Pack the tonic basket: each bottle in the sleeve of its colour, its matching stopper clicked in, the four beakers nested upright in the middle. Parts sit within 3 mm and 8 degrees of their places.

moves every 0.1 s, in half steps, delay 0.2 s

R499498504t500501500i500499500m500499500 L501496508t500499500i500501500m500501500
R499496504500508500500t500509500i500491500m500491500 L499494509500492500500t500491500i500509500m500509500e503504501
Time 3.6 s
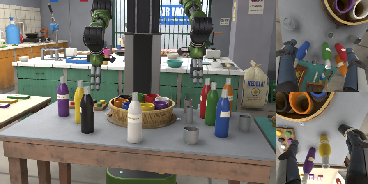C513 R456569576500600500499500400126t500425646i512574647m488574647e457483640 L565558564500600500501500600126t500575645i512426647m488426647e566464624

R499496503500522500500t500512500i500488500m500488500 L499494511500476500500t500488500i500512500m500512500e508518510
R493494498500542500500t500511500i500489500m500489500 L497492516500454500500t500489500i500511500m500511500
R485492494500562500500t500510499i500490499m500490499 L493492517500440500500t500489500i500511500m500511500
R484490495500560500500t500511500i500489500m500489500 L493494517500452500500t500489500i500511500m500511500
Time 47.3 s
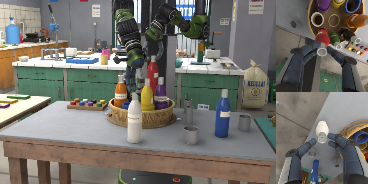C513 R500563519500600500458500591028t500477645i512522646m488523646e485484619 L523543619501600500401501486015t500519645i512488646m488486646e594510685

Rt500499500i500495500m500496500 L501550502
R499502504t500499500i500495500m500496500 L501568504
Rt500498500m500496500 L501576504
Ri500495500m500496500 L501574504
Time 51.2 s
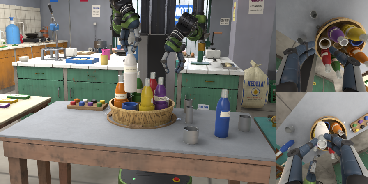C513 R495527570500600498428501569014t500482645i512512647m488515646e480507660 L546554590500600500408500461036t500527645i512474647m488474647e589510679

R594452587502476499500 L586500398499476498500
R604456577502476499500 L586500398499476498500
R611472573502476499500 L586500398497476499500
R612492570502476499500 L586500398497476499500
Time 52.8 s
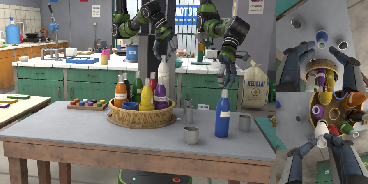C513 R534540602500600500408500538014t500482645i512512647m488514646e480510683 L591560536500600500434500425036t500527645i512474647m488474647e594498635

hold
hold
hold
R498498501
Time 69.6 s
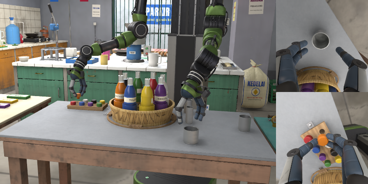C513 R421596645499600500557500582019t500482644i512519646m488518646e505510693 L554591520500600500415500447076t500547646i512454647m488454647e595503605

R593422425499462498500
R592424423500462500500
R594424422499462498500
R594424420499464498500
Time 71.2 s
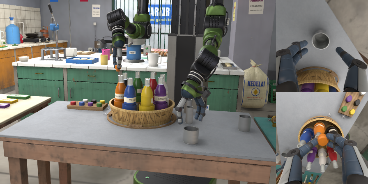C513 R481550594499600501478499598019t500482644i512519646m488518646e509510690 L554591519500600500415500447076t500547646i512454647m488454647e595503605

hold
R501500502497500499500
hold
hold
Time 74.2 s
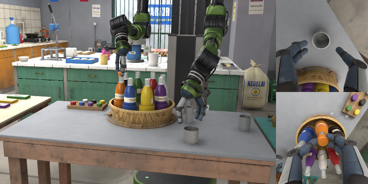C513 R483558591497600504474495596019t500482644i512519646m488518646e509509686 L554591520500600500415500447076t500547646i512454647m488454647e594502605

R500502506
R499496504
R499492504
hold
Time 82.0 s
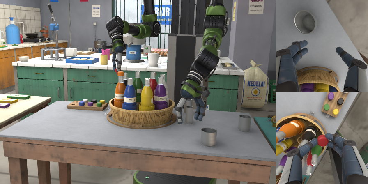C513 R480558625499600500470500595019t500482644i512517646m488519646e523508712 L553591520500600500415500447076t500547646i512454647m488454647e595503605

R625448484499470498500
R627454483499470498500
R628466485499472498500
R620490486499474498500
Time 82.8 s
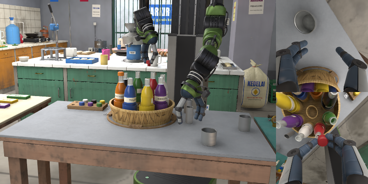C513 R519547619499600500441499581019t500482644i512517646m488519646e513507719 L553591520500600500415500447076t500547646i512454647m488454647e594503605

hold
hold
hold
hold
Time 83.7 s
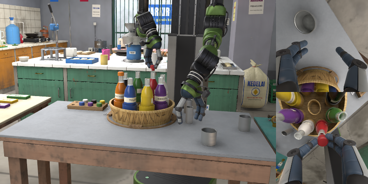C513 R523553619499600501438499578019t500482644i512517646m488519646e512507718 L553591520500600500415500447076t500547646i512454647m488454647e595503605

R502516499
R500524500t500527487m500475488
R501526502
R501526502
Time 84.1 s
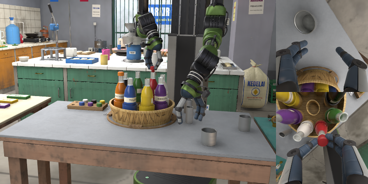C513 R523555618497600504438495578019t500482644i512517646m488519646e512508716 L553591520500600500415500447076t500547646i512454647m488454647e595503605

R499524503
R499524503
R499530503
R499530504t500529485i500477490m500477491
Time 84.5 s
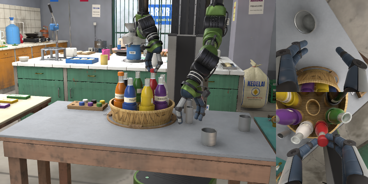C513 R523558618497600503438495578019t500482644i512517646m488519646e512508716 L553591520500600500415500447076t500547646i512454647m488454647e595503605

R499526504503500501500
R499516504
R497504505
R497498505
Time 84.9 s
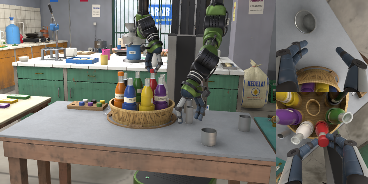C513 R523558617497600503438495578018t500483643i512518646m488520645e512508715 L554591520500600500415500447076t500547646i512454647m488454647e594502604

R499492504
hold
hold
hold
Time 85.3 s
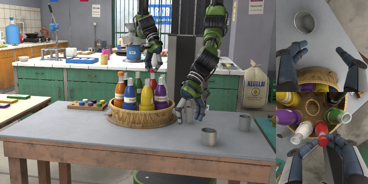C513 R523558618496600505438494578019t500483643i512518646m488520646e511508715 L553591519500600500415500447076t500547646i512454647m488454647e594503605

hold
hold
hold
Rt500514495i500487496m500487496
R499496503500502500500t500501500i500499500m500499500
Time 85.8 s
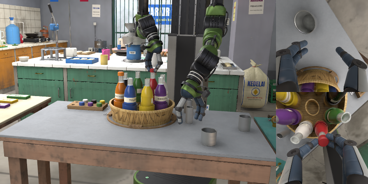C513 R523557618496600504438494578019t500483643i512518646m488520646e511508715 L553591520500600500415500447076t500547646i512454647m488454647e595503605

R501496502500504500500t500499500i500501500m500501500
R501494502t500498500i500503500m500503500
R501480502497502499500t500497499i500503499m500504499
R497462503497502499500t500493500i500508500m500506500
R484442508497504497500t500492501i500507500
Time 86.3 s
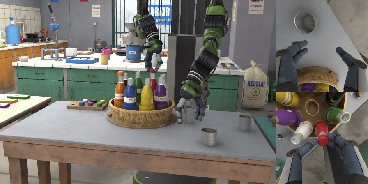C513 R523557618496600504439494579024t500480644i512520647m488522647e511508715 L553591520500600500415500447076t500547646i512454647m488454647e595503605

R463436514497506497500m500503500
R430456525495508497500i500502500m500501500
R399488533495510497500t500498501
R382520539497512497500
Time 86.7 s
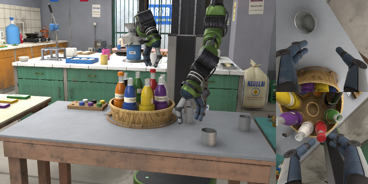C513 R521549618498600503441497581037t500473645i512527647m488528646e512508716 L553591520500600500415500447076t500547646i512454647m488454647e595503605

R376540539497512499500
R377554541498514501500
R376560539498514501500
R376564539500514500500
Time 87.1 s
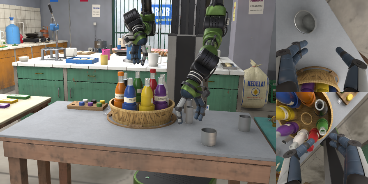C513 R502550624501600500446500584039t500471646i512528647m488528646e520507720 L553591520500600500415500447076t500547646i512454647m488454647e595503605

R376564539501512502500
R376564539501512502500
R376564539501512502500
R376562539501514502500
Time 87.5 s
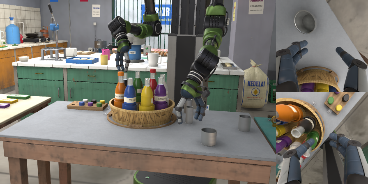C513 R482560630501600499453501588039t500471646i512528647m488528646e526507714 L553591520500600500415500447076t500547646i512454647m488454647e595503605

R376562539501514502500
R378564538501514504500
R380568538501512504500
R384574536501512502500
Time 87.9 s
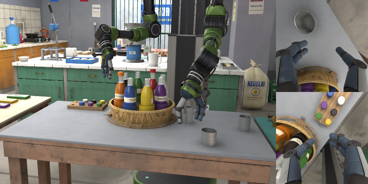C513 R461571636501600499460502592039t500471646i512528647m488528646e522509704 L553591520500600500415500447076t500547646i512454647m488454647e595503605

R389580535503512501500
R404590530503512501500
R424596525501510502500
R451586516501508502500
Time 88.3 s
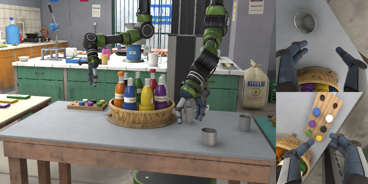C513 R441583642501600499467501594039t500471646i512528647m488528646e511510696 L553591520500600500415500447076t500547646i512454647m488454647e595503605

R474566511
R491538505
hold
hold
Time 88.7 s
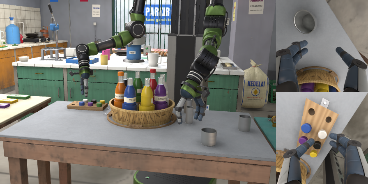C513 R430598645501600500472501596039t500471646i512528647m488528646e499509692 L553591520500600500415500447076t500547646i512454647m488454647e595503605

hold
hold
R500512500t500505500i500495500m500495500
R502526499
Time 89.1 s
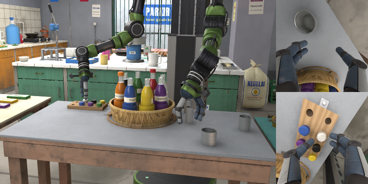C513 R430600645500600500472500596039t500471646i512528647m488528646e498509691 L553591520500600500415500447076t500547646i512454647m488454647e595503605

R502532499t500505500i500495500
R503530501t500505500i500495500m500496500
R503518501t500505500i500495500m500496500
Rt500505500i500495500m500496500
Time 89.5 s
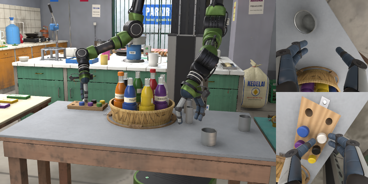C513 R430604645500600500472500596031t500475646i512524647m488524646e496508690 L553591520500600500415500447076t500547646i512454647m488454647e595503605

R503502501t500501500i500495500m500496500
Ri500499500m500499500
Rt500512496i500491497m500492498
Rt500524489i500483493m500484494
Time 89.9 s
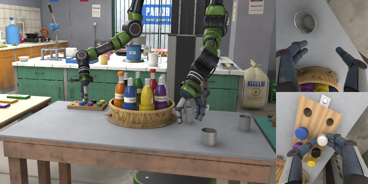C513 R430606645500600500472500596024t500479646i512519647m488520647e495508690 L553591520500600500415500447076t500547646i512454647m488454647e595503605

Rt500532483i500476489m500477490
R501498502t500530484
R501488502i500475489m500477490
R501474502t500528486
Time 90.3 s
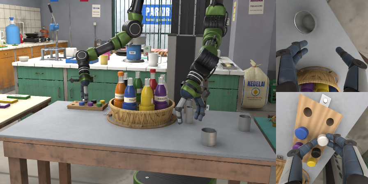C513 R430606645500600500472500596019t500482644i512519646m488519646e495508690 L553591520500600500415500447076t500547646i512454647m488454647e595503605

R501452502
R503432501
R508408499500496500500
R517390494500494500500
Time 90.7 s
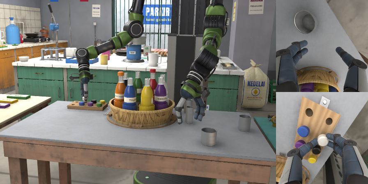C513 R430601645500600500472500596019t500482644i512519646m488519646e497509691 L553591520500600500415500447076t500547646i512454647m488454647e595503605

R530378488500492500500
R543376484500490500500
R562384477500488500500
R577394470500486500500
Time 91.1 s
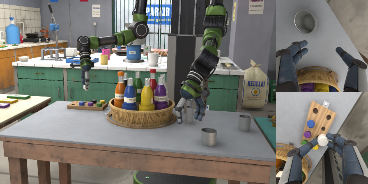C513 R433583644500600500469500595019t500482644i512519646m488519646e504509693 L553591520500600500415500447076t500547646i512454647m488454647e595503605

R595412462500486500500
R606426458499484498500
R616444455499484498500
R619454452499484498500
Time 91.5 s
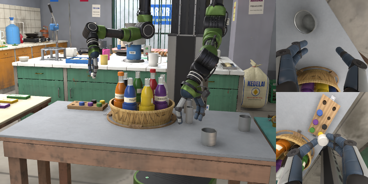C513 R446566638499600500461500592019t500482644i512519646m488519646e514510697 L553591520500600500415500447076t500547646i512454647m488454647e595503605

R621462452499484498500
R623464451499484498500
R623466451499484498500
R623466451499484498500
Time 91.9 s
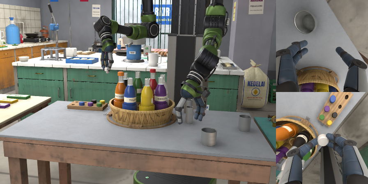C513 R466558630499600500453500588019t500482644i512519646m488519646e520509704 L553591520500600500415500447076t500547646i512454647m488454647e595503605

R623466451499482498500
R623466451499484498500
R623466451497484499500
R625466450497484499500
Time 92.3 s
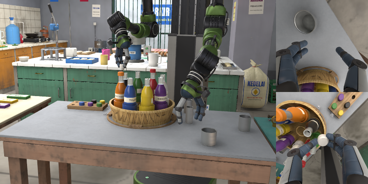C513 R486552622499600500445499583019t500482644i512519646m488519646e521509710 L553591520500600500415500447076t500547646i512454647m488454647e594503605

R625466450499484498500
R625468450499484498500t500527487i500474488
R625476450499484496500
R624486448499484496500
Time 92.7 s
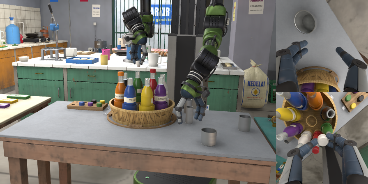C513 R507546613499600500437499578019t500482644i512519646m488519646e516509710 L553591520500600500415500447076t500547646i512454647m488454647e594503605

R615510453499484498500
R601532460499486498500
R569546473499490498500
R539546485497494499500
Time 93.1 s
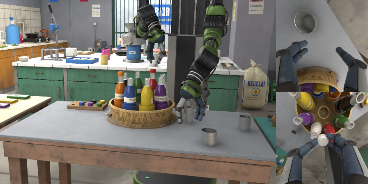C513 R527545605499600500430499572019t500482644i512519646m488519646e512510702 L553591520500600500415500447076t500547646i512454647m488454647e594503605

R515532495497496499500
hold
hold
R501502502
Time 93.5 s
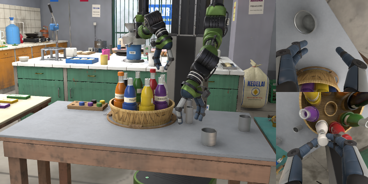C513 R534552602499600500427500569019t500482644i512519646m488519646e512510699 L553591520500600500415500447076t500547646i512454647m488454647e595503605

hold
hold
hold
R501500502501500502500
R501500502503500503500m500476489
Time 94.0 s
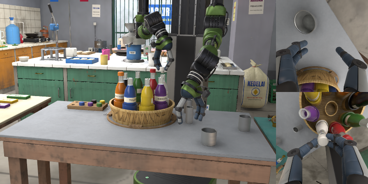C513 R534553602500600500427500569019t500482644i512519646m488519646e512510700 L553591520500600500415500447076t500547646i512454647m488454647e595503605

R502502499503500503500
R502504499504500505500
R502510499504500505500
R503516501504500505500
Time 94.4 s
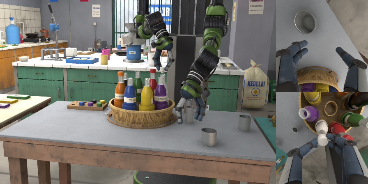C513 R534553602498600501427498569019t500482644i512519646m488518646e512510699 L553591520500600500415500447076t500547646i512454647m488454647e595503605

R501522502
R501524502
R499524503
R501524502
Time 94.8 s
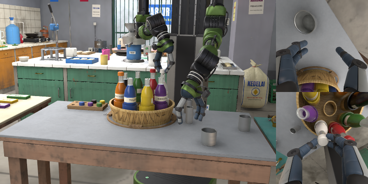C513 R534556602496600503427495569019t500482644i512519646m488518646e512510697 L553591520500600500415500447076t500547646i512454647m488454647e595503605

R499522503t500526488
R499528503
R499528503t500528485i500476490m500478491
R499524504
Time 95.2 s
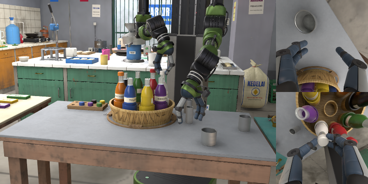C513 R534558602496600503427495569019t500482644i512518646m488518645e512510697 L554591520500600500415500447076t500547646i512454647m488454647e594503605

R499514504
R497504505
R497496505
R499492503
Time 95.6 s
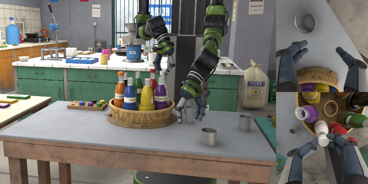C513 R535558602496600503427495569019t500484643i512520646m488519645e512510697 L553591520500600500415500447076t500547646i512454647m488454647e594502604

R499492504500500500500
R501492504
hold
hold
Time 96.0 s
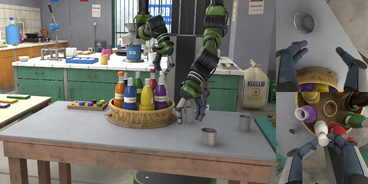C513 R534558602496600504427494569019t500483643i512520646m488520646e512510697 L553591519500600500415500447076t500547646i512454647m488454647e595503605

hold
hold
R498496501500502500500t500514495i500486496m500488496
Rt500501500i500499500m500499500
R501496502500504500500t500499500i500501500m500501500
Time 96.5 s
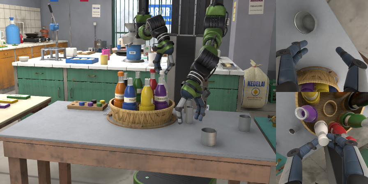C513 R534557602495600503427494569019t500483643i512520646m488520646e512510697 L553591520500600500415500447076t500547646i512454647m488454647e595503605

R501494504t500498500i500503500m500503500
R501480504497504499500t500497499i500503499m500503499
R497462505t500494500i500506500m500506500
R482442508497506497500t500491501i500505500m500506500
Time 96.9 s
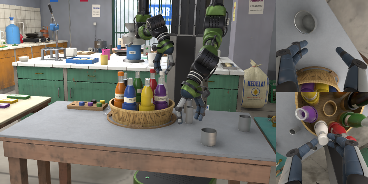C513 R534557602496600504429494570025t500480644i512523647m488522646e512510697 L553591520500600500415500447076t500547646i512454647m488454647e595503605

R460430513497512497500t500493502m500504501
R427440522496518495500
R397462532497524497500
R378492538497526497500t500499500
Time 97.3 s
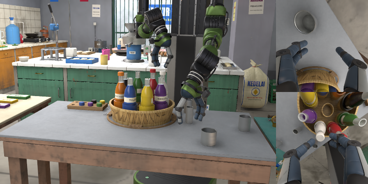C513 R531547603498600502432497573038t500472645i512527647m488528647e512510698 L554591520500600500415500447076t500547646i512454647m488454647e595503605

R370510541497528497500
R368524542497528499500
R368532540500528500500
R370534539501528502500
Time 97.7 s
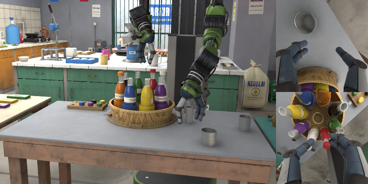C513 R508546609501600500446501584039t500471645i512528647m488528647e514509707 L553591520500600500415500447076t500547646i512454647m488454647e595503605

R370536539501530502500
R370536539501530502500
R368536540501530502500
R368536540501528502500
